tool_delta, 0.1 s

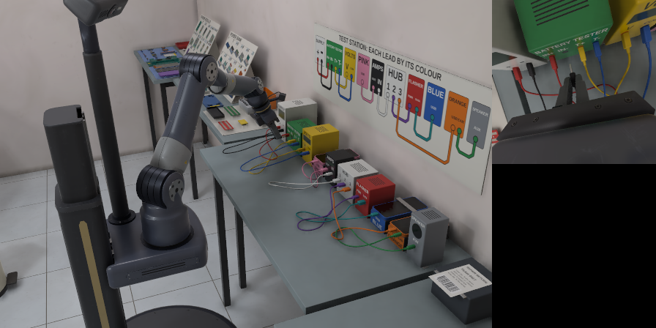R 85 763 1772, 40 91 14, 34 0 -94, 10. Base. Camera 1638, -2 45 89, 100 4 0

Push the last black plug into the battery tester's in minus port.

R511495518500500499490 B500500500
